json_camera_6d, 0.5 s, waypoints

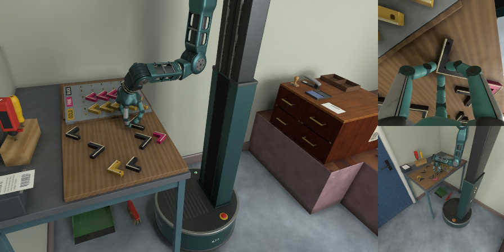R -248 -20 1070, -6 83 55, 80 37 -47, 24, tips 0 -20 152, 18 11 152, -18 10 152. Base. Camera 1487, 6 -83 -55
{"arm": {"position": [-0.248, -0.020, 1.070], "rotation": [0.591, -0.412, 0.693, 0.804, 0.365, -0.469], "gripper": 0.024, "thumb": [0.000, -0.020, 0.152], "index": [0.018, 0.011, 0.152], "middle": [-0.018, 0.010, 0.152]}, "base": [0.000, 0.000, 0.000]}

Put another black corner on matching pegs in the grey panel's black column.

{"arm": {"position": [-0.248, -0.015, 1.073], "rotation": [0.591, -0.411, 0.694, 0.804, 0.365, -0.469], "gripper": 0.004, "thumb": [0.000, -0.011, 0.149], "index": [0.006, 0.004, 0.147], "middle": [-0.007, 0.005, 0.148]}, "base": [0.000, 0.000, 0.000]}
